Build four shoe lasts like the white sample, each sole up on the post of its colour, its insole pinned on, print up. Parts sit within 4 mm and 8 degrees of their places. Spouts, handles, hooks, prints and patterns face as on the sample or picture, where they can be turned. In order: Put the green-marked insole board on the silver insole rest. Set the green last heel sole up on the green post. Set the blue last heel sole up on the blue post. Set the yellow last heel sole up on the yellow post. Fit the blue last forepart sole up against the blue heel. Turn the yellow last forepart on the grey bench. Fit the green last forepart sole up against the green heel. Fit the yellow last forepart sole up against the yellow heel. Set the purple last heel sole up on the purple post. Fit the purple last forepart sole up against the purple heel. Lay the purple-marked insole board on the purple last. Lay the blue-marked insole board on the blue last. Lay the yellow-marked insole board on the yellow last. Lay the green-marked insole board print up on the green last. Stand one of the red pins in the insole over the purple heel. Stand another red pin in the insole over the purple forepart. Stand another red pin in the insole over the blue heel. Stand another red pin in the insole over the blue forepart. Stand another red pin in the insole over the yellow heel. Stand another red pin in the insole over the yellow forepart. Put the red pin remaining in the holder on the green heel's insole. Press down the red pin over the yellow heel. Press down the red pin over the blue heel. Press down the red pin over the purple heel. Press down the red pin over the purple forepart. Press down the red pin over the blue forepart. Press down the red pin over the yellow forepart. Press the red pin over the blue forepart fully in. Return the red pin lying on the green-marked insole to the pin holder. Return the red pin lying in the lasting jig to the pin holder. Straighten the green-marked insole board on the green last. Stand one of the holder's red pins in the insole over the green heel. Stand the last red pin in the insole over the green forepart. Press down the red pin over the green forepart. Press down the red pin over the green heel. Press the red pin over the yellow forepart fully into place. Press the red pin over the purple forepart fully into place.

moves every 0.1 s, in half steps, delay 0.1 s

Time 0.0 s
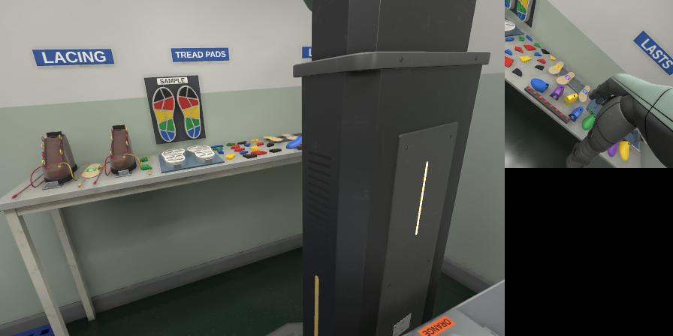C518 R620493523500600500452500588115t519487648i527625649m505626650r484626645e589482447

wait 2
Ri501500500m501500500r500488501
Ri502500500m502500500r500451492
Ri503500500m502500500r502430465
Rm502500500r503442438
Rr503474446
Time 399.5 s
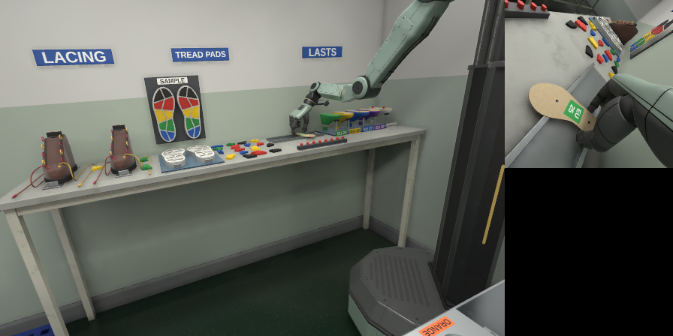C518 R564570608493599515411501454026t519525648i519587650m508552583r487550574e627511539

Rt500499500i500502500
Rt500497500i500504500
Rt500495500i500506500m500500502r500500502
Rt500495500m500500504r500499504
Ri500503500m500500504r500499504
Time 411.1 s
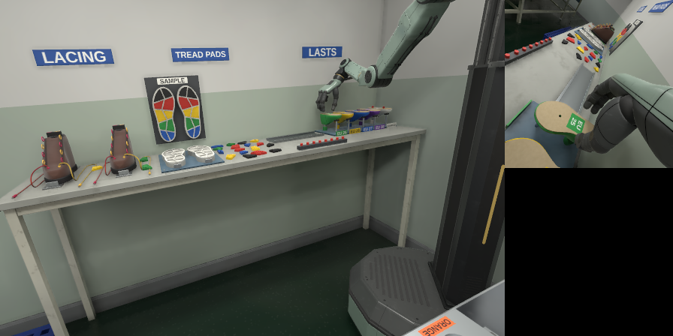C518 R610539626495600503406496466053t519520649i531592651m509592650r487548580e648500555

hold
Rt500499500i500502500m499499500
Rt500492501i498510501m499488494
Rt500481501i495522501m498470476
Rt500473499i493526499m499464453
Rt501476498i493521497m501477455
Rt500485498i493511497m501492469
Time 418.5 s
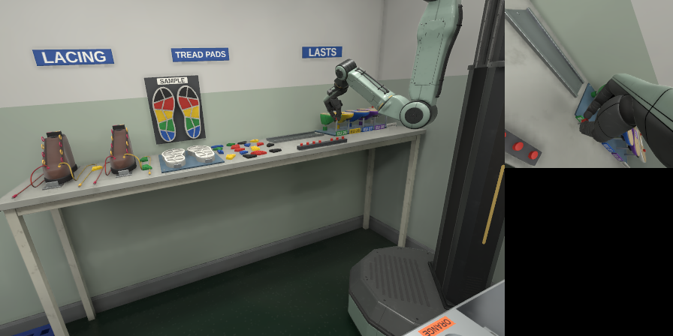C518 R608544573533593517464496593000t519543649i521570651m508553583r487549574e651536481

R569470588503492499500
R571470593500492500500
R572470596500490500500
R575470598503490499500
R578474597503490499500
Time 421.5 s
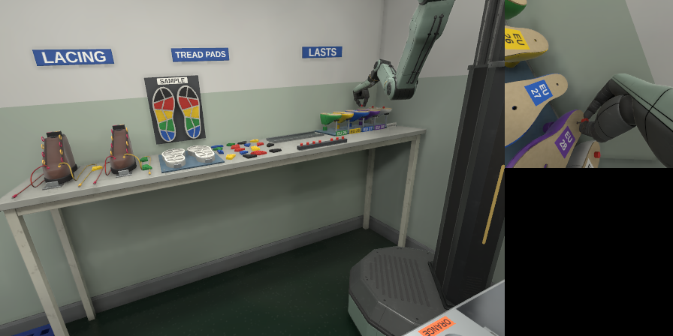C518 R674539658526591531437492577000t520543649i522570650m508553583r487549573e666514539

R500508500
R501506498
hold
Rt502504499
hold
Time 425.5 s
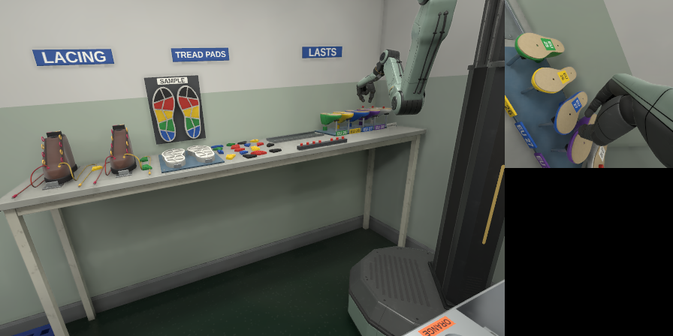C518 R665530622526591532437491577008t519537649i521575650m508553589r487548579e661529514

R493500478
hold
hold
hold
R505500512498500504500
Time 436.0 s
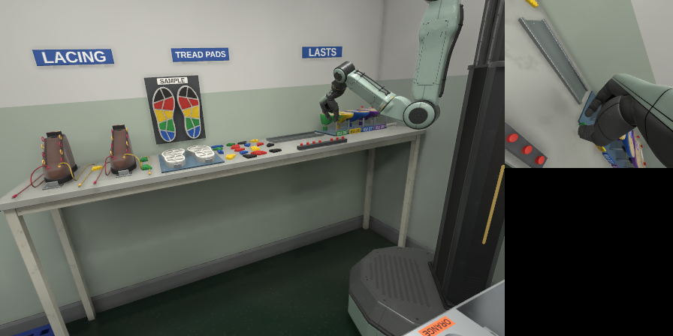C518 R599547566533592523456494590009t520536649i521576650m508552589r487549579e653536478

R429526416497504501500
R429526416497504501500
R439528427495504502500
R454530449
R475532471
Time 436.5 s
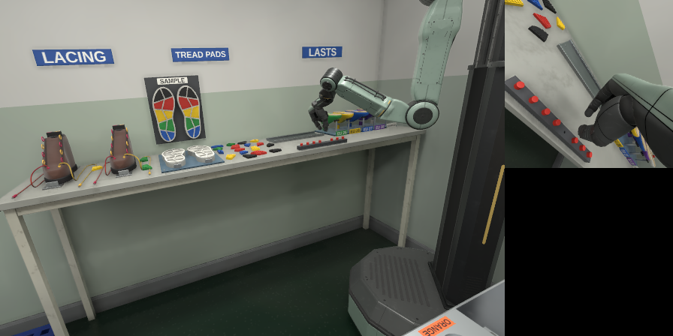C518 R582553546533592521460494591009t520536649i521576650m508552589r487549579e651536479

R490532488
R498526499
hold
hold
hold
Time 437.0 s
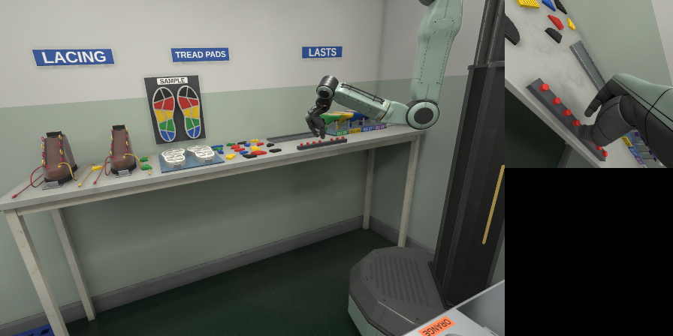C518 R577561540533592519460495592009t520536649i521576650m508552589r487549579e651536479

R499508497
R499518497
R499522497
R498520499t500502500i500498500
R500516500t500505500i500495500
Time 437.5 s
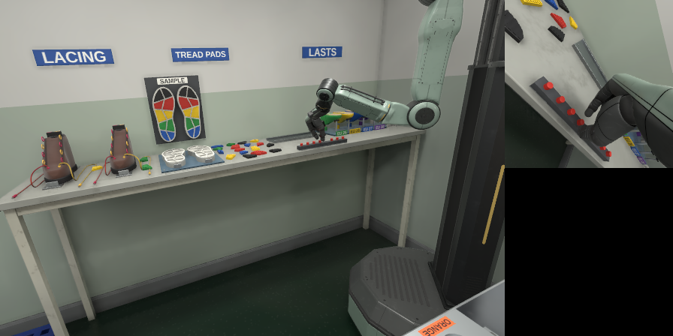C518 R577563540533592519460495592009t520536649i521576650m508552589r487549579e652536478

R500508500
Rt500505500i501495500
R500500500t500504500i501495500
Rt500504500i501495500
Rt500502499i500498499
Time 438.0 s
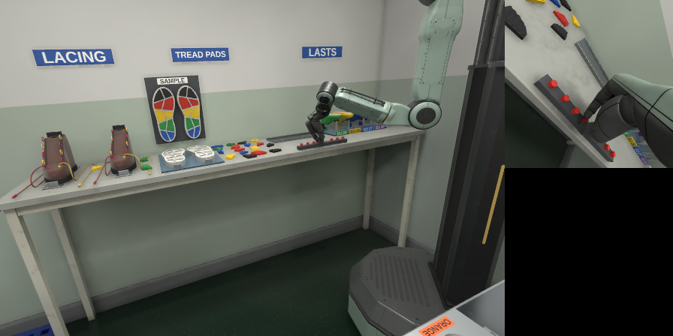C518 R577566540533593519460495592000t520542649i522570651m508552589r487549579e653536478

Rt500504498i500497498m500500497r500500498
Rt500506498i500495498m500500496r500500496
hold
Rt501505499m500500496r500500497
hold
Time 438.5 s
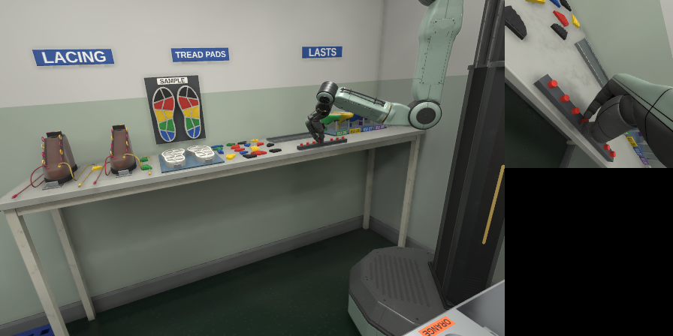C518 R577566540533593519460495592000t519543648i521570650m508553586r487549576e653536478

hold
R500488500
R500472500i501495499m500500499r500501499
R500460500
R502456501
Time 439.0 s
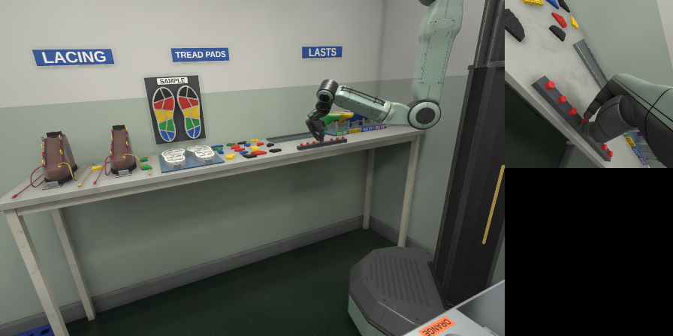C518 R577563540533593519460495592000t519543649i521569650m508553583r487549574e652536478

R513460514
R530470529
R555476551500498500500
R573478568
R579478573502498501500
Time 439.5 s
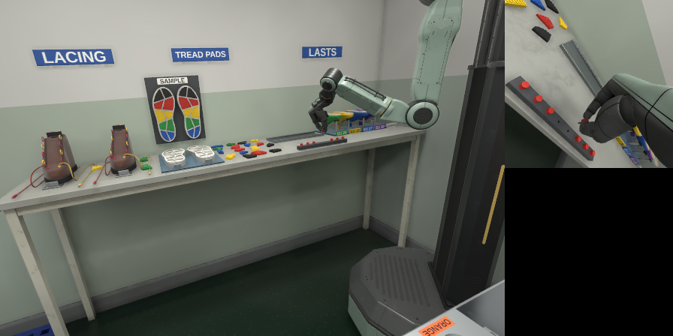C518 R581554544533593519460496591000t519543649i522569651m508553582r487550573e653536478

R577480572503498499500
R574480570501498498500
R574480570501496498500
R576480571
R576480571503498499500
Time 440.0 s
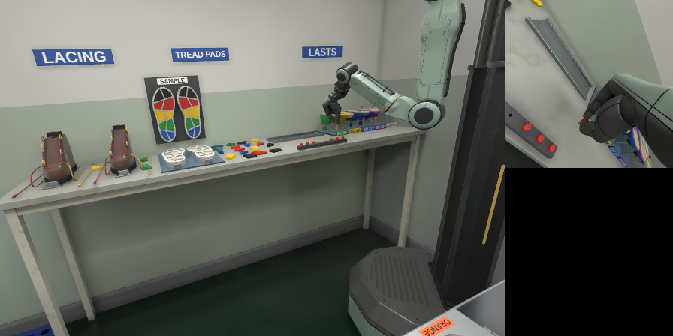C518 R605548566532593519457496590000t519543649i522569651m508553582r487550573e656536476

R576480571503498499500
R576480571503498499500
R577480572501498498500
R579478577501496498500
R583478582
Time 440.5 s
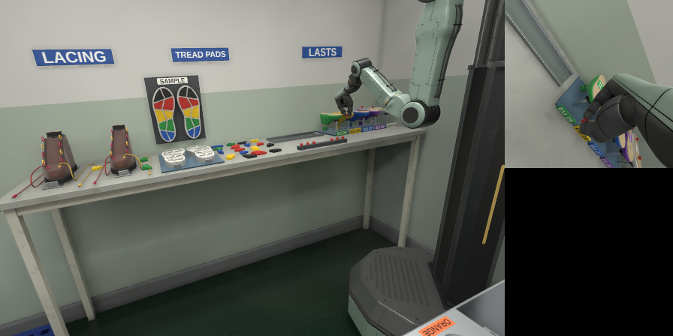C518 R626542586531593520455496589000t519543649i522569651m508553582r487550573e652536482

R589476585502498501500
R592476584502496501500
R592476584
R590476583501498498500
R589478585501498498500
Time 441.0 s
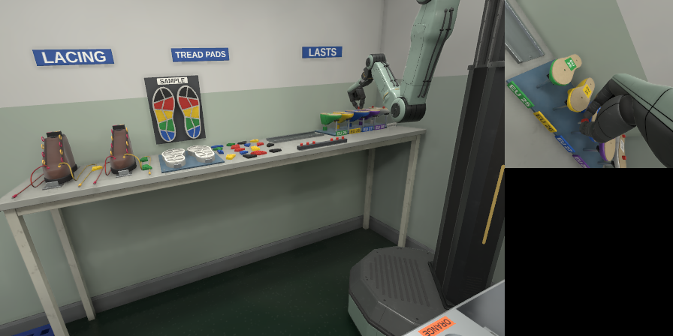C518 R650536609530593522452495588000t519543649i522569651m508553582r487550573e653533502

R589484585501496498500
R588488582
R584492578503498499500
R568498565503498499500
R545508544
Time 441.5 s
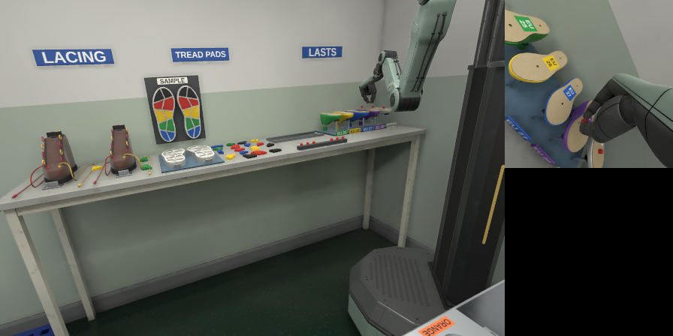C518 R673532630530593522450496586000t519543649i522569651m508553582r487550573e663524524

R524520524
R507528508
R498524499
R496512498
R498502499500498500500
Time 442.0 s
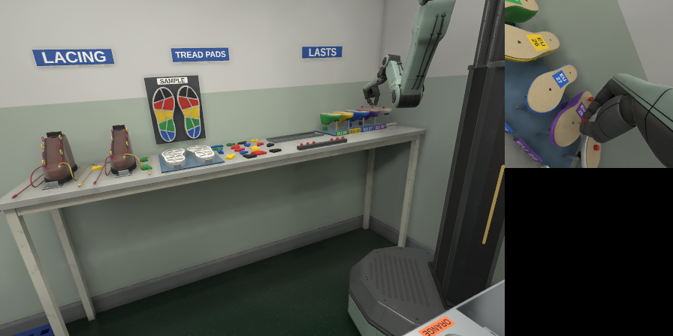C518 R682537638530593523449495586000t519543649i522569651m508553582r487550573e666522527

hold
R500500500
R498502499502500501500
R497506496505500503500
R498508495505500503500
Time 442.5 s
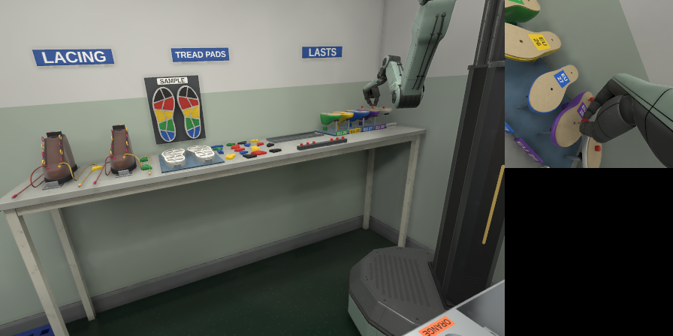C518 R682538638530593524448495585000t519543649i522569651m508553582r487550573e666523526

R500510496
R499510497
R498508499
R497504501
R498502499502500501500
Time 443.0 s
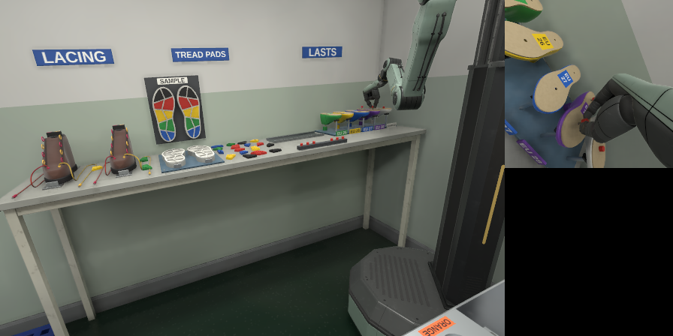C518 R681540637528592526448492585000t519543649i522569651m508553582r487550573e666524524

R498502499
R498506499
R500508500
R500506500
hold
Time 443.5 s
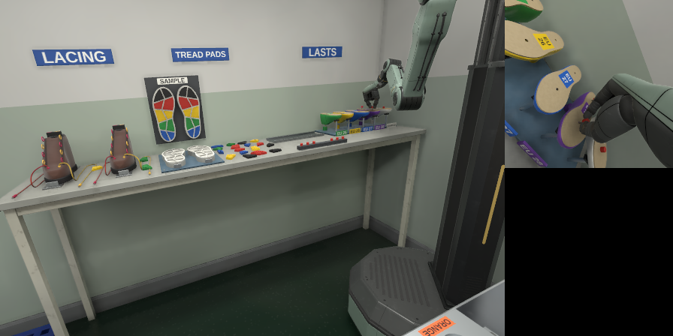C518 R681541637528592527448491585000t519543649i522569650m508553582r487550573e666524523

hold
R500498500
R500492500
R500486500
R500484500
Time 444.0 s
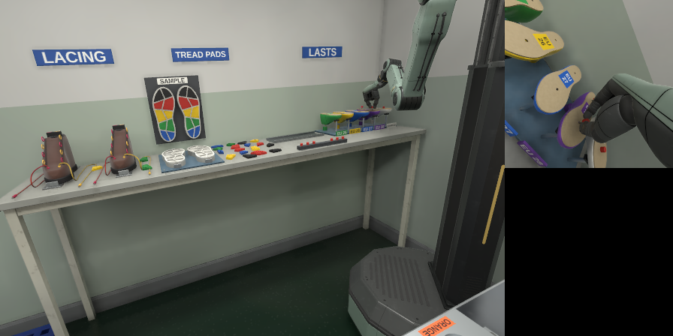C518 R681541637528592526448491585000t520543649i522569651m508553582r487550573e666524523

Rt500504499i500497499
R500498500
hold
Rt499498501i499502501m500500507r500499506
Rt499501501i500499501
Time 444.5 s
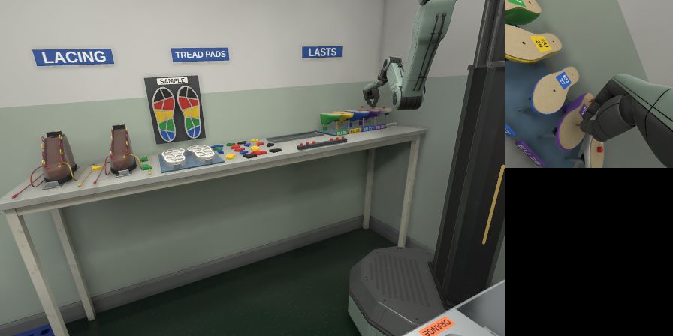C518 R681539637528592526448491585000t520547648i522565649m508553583r487550574e666524524

Ri500498501r500499505
Rt500496500i500504500
Rt500490500i499509500
Rt500486500i499512500
Rt500492500i499508500
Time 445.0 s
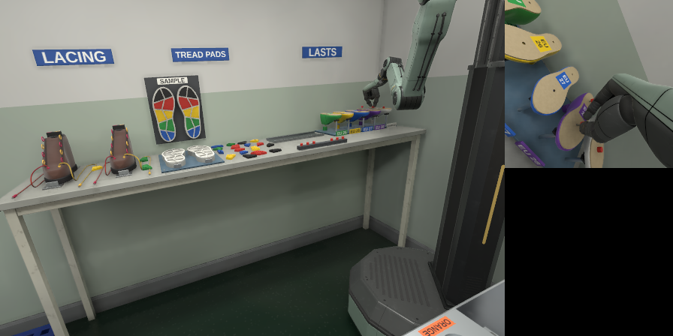C518 R681539637528592526448491585002t519540649i522571650m508553589r487548580e666524524

Rt500497500
Rt500501500
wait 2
R500498500
R500492500
R500486500
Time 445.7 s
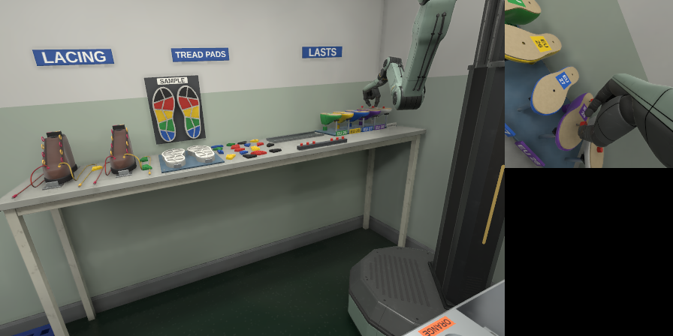C518 R681538637528592526448491585010t519536649i521576650m508553589r487548580e666524524

R500486500499500502500
R502486501497500505500
R505490503493502514500
R509496505487504520500
R511500506485506524500
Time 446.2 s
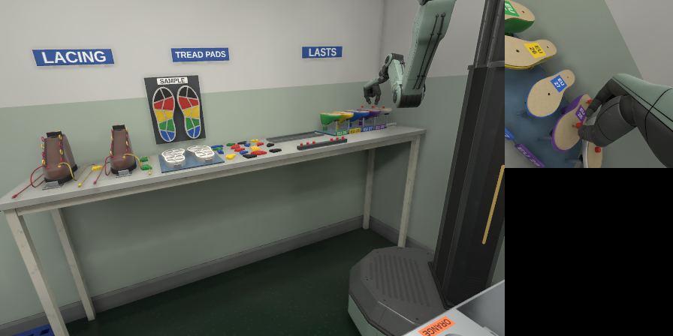C518 R681535638523594524449491586010t519536649i521576650m508553589r487548580e668522527

R511500506484506526500
R511498506485504528500
R511496506486504527500
R509498505490504519500
R504500502494502511500
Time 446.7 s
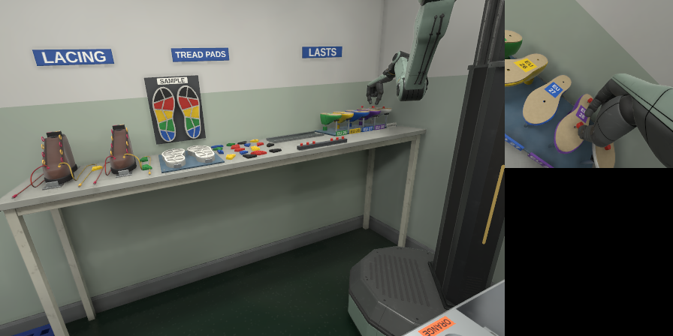C518 R683535639498600508456492589010t519536649i521576650m508553589r487548580e675516535

hold
R498500499499500502500
hold
hold
R499490497
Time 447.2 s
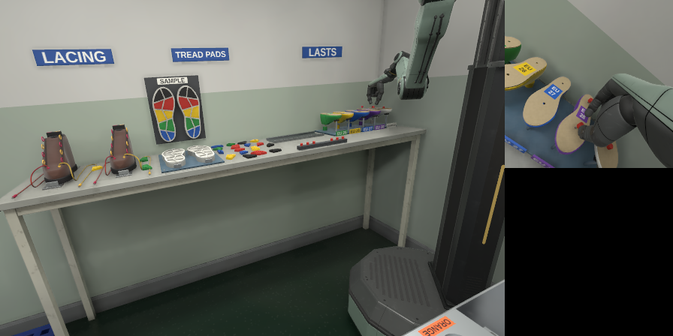C518 R683535639495600506457492590010t519536649i521576650m508553589r487548580e676514536

R493482492501500498500t500501500i500499500
R475486475500502496500
R455496456501504494500
R436506437502504492500
R422512421502504492500
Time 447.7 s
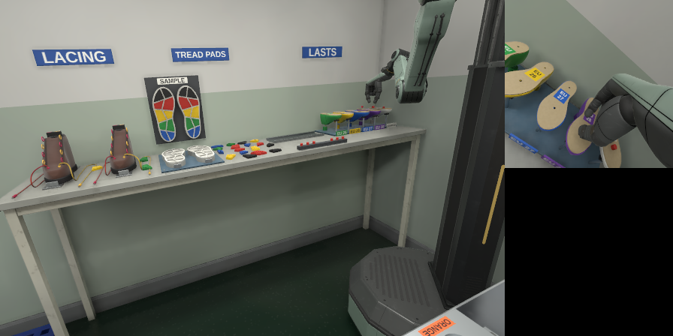C518 R677533632498600508458492591008t519537649i521575650m508553589r487548580e673518532

R416516415503504490500
R416518415503504490500
R415518413501506489500
R414518414501506489500
R414520414501504489500
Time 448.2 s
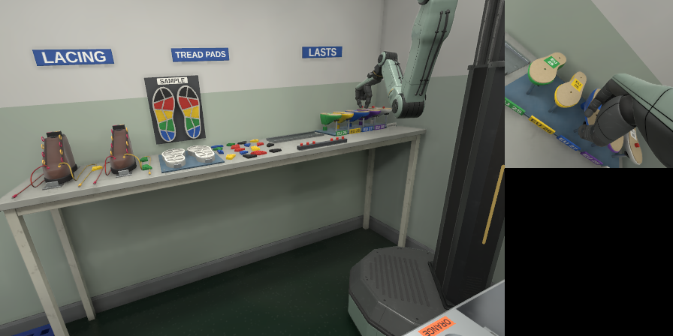C518 R654537609509599511463493592008t519537649i521575650m508553589r487548580e658531509

R414522414502504492500
R418524419502504492500
R424524424502504492500
R431522430502504492500
R433520433499504493500
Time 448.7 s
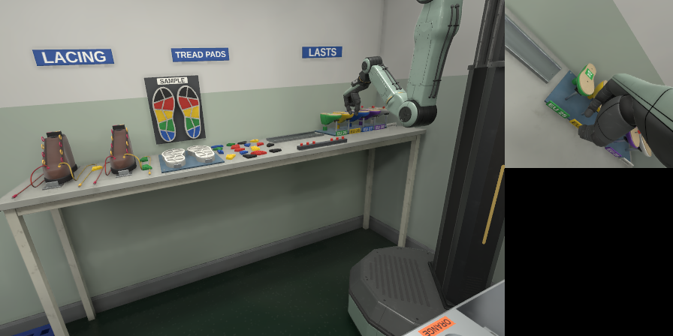C518 R634542588518598513466494594008t519537649i521575650m508553589r487548580e653535485

R434520436501504494500
R438520438501504494500
R439520439501504494500
R439518439501502494500
R441518440501502494500
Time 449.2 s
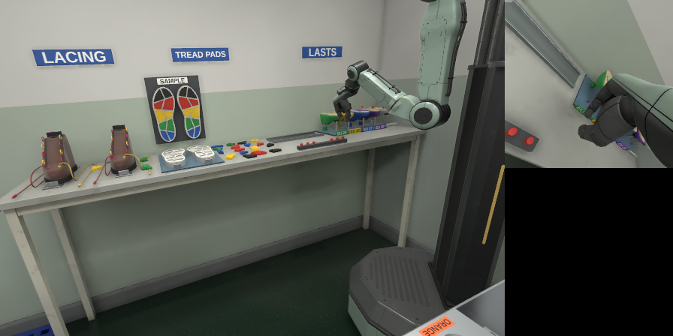C518 R615548569526595514470494595008t519537649i521575650m508553589r487548580e657536473

R441520440499504493500
R439520439499504493500
R435520439501504494500
R440522442500504496500
R454524454498502495500
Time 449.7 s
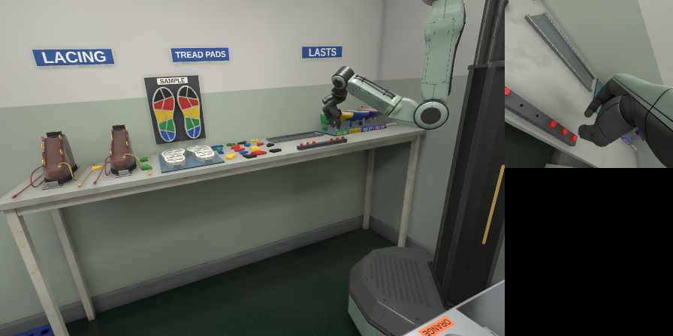C518 R598553552533593515473494596008t519537649i521575650m508553589r487548580e659536475

R470528471
R486530488
R496528498
R502516501
hold
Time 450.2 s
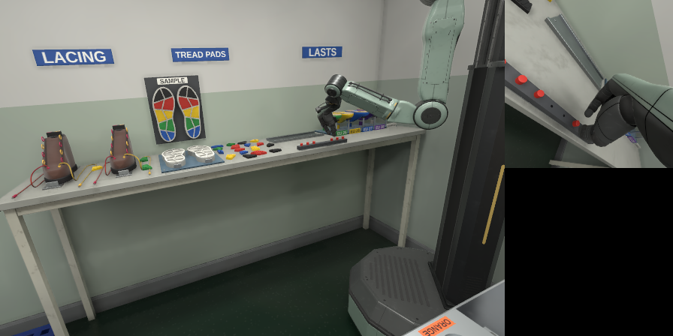C518 R593561547535592514473495596008t519537649i521575650m508553589r487548580e658536476

hold
R500508500500502500500
R500516500
R500520500
R500520500t500502500i500498500
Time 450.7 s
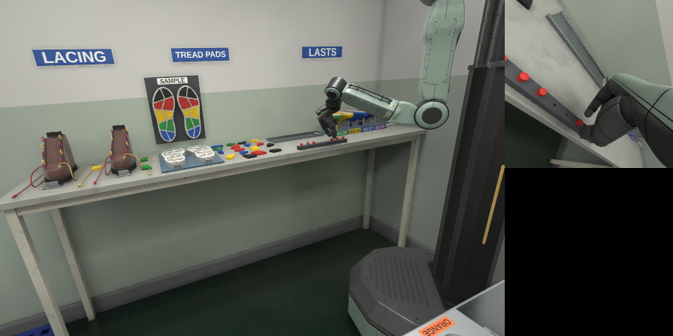C518 R593563547535592514474495597008t519537649i521575650m508553589r487548580e658536476

R500516500t500505500i500495500
R500510500i500495500
Rt500505500i501494500
Rt500504500i501494500
Rt500501500i500498500
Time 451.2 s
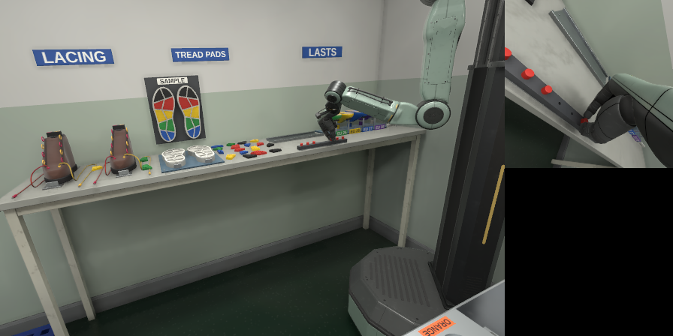C518 R593566547535593514474495597001t519541649i521570651m508553589r487548580e659536475

Rt500504498i500496498m500500498r500500498
Rm500500496r500500497
Rt501506499i501494499r500500496
Ri501494499m500500496r500500497
hold
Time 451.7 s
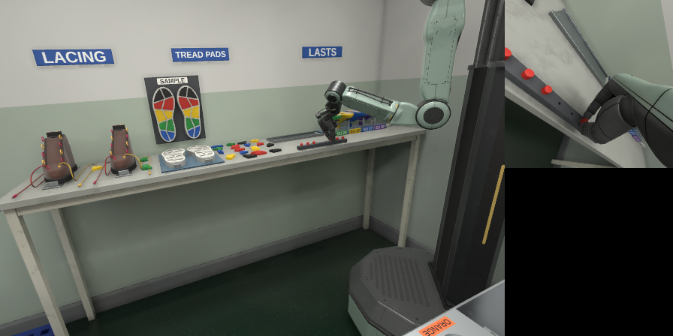C518 R593566547535593514474495597000t519542649i521569651m508553586r487548576e659536475

Rm500500498r500501498
hold
hold
R500488500
R500474500
R500462500
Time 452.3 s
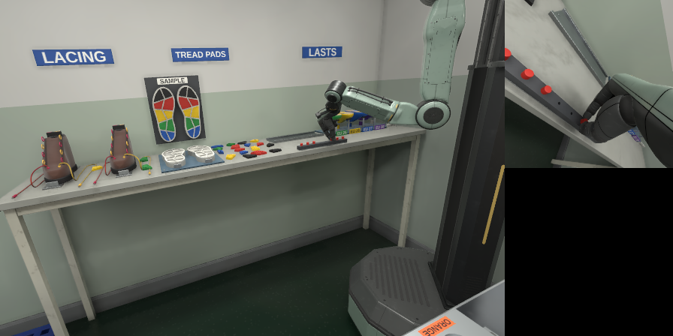C518 R593565547535593514474495597000t519542649i522569651m508553583r487549574e659536475

R502458501
R508460511500498500500
R516464526500496500500
R529466552500494500500
R542466576501492498500
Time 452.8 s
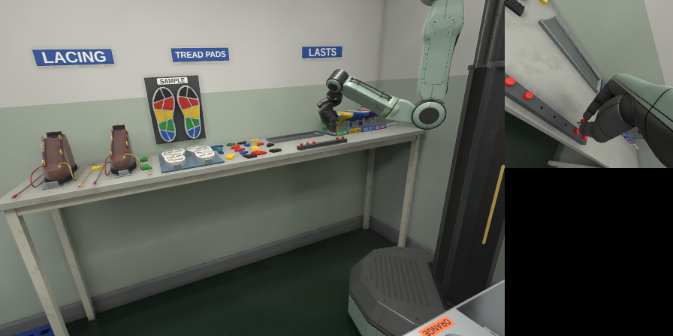C518 R594555550535593514473495596000t519542649i522569651m508553583r487549574e656536476

R548466586501490498500
R550466589502490501500
R552464590502490501500
R553462593503488499500
R554462596503488499500
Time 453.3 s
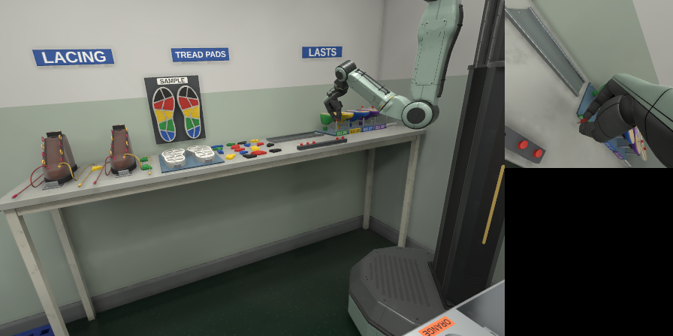C518 R607545572533593517464496593000t519542649i522569651m508553583r487549574e652536480

R555462597503490499500
R557462598501490498500
R556464599500488500500
R557474602502488501500
R557484602503488499500
